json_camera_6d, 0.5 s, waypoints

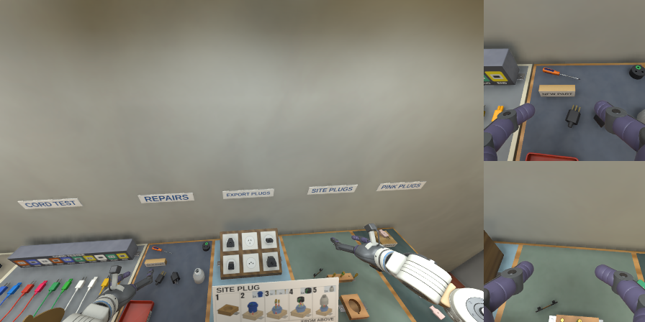R 373 284 583, -8 13 99, 99 -6 9, 64, tips 0 -41 146, 0 40 146. L -361 395 563, -8 13 99, 99 -6 9, 62, tips 0 40 146, 0 -39 147. Base. Camera 804, 0 -84 -54
{"right": {"position": [0.373, 0.284, 0.583], "rotation": [-0.071, -0.990, 0.121, 0.994, -0.060, 0.090], "gripper": 0.064, "thumb": [0.000, -0.041, 0.146], "index": [0.000, 0.040, 0.146]}, "left": {"position": [-0.361, 0.395, 0.563], "rotation": [-0.071, -0.990, 0.126, 0.994, -0.060, 0.089], "gripper": 0.062, "thumb": [0.000, 0.040, 0.146], "index": [0.000, -0.039, 0.147]}, "base": [0.000, 0.000, 0.000]}

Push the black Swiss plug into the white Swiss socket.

{"right": {"position": [0.373, 0.284, 0.583], "rotation": [-0.071, -0.990, 0.121, 0.994, -0.061, 0.088], "gripper": 0.064, "thumb": [0.000, -0.041, 0.146], "index": [0.000, 0.040, 0.146]}, "left": {"position": [-0.361, 0.395, 0.563], "rotation": [-0.072, -0.990, 0.125, 0.994, -0.061, 0.089], "gripper": 0.062, "thumb": [0.000, 0.039, 0.146], "index": [0.000, -0.039, 0.147]}, "base": [0.003, 0.000, -0.036]}
